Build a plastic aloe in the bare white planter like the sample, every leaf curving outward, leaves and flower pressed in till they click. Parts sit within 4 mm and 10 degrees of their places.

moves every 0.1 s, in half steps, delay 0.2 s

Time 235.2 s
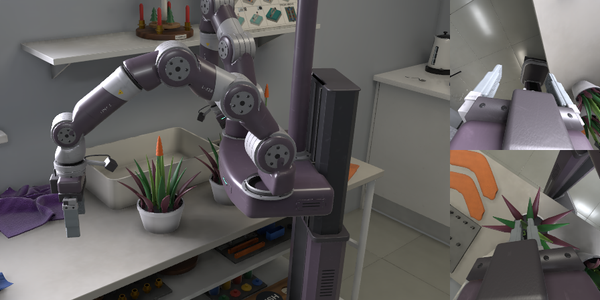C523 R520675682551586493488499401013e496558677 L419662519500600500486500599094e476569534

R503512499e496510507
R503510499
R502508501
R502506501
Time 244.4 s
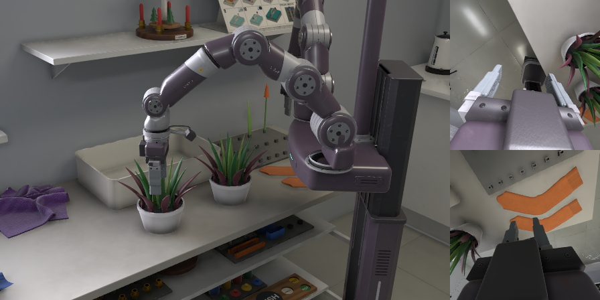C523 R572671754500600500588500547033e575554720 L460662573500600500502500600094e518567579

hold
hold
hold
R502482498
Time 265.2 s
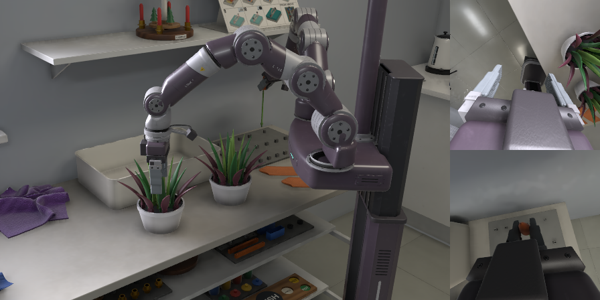C523 R545663821457572554579501562021e574577742 L460662573500600500502500600094e518567579

R457466386481498493500
R456464390481500493500
R456462392483500491500
R456460392487498490500
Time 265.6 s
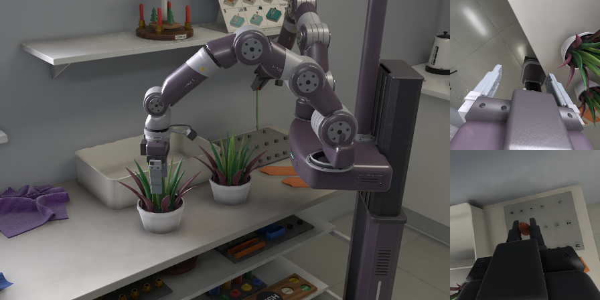C523 R536657797460580545579505562021e569562727 L460662574500600500502500600094e518567579

R458460392491498491500
R458458392493498491500
R459454395497498491500
R461452395499498494500
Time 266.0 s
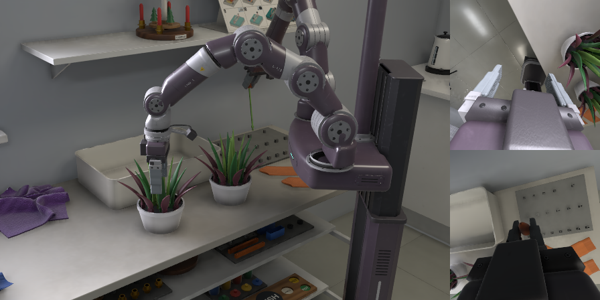C523 R525647771467587538579503561021e564547707 L460662574500600500502500600094e518567579

R464448393501498496500
R467448396505498497500e535484414
R469446396509498497500e546490422
R474446395508500499500e553494431
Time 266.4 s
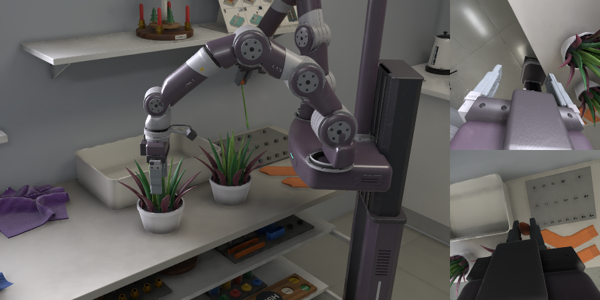C523 R518638751470587539578499562021e567542693 L460662573500600500502500600094e518567579

R476446393508500501500e558496448
R478448391510498503500e560500467
R482452390511498506500
R486458391511498508500
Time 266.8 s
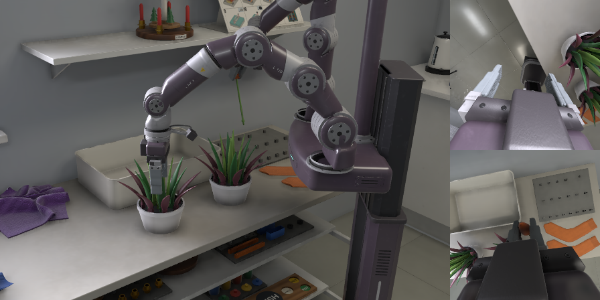C523 R512626725470583547578493562021e582540676 L460662573500600500502500600094e519568579

R486466391509500509500
R488480391508500511500
R491502401506498511500
R495524416504498511500
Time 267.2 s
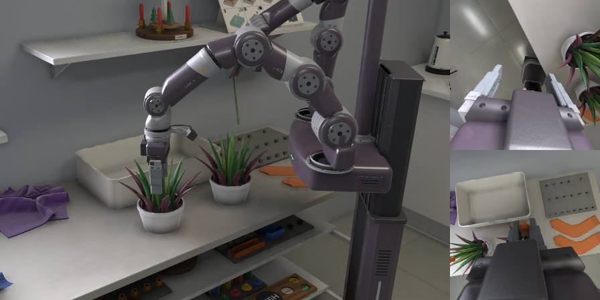C523 R509619702465577554578493562021e588541679 L460662573500600500502500600094e519568579

R501552438502500510500
R507578457500500512500e437504472
R510598477498500510500e425514460 Le496494501
R511610492499500508500
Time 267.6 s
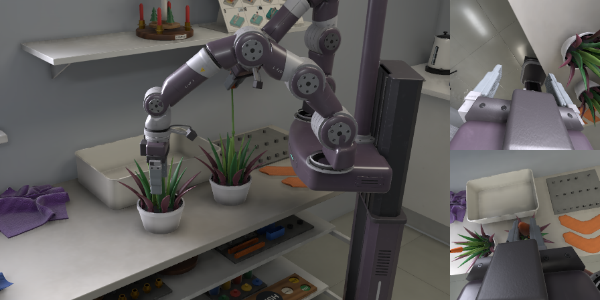C523 R509630688459572556579497561021e577540677 L460662573500600500502500600094e519568579

R509610497
R507600497
R504572499
R502544498
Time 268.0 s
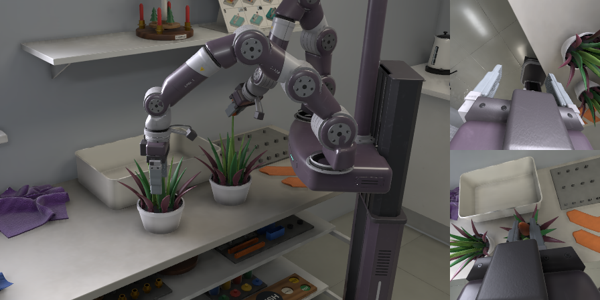C523 R510653687457570557579499561021e556548665 L460662573500600500502500600094e518567579

R502520500
R502506500
R502500500
hold
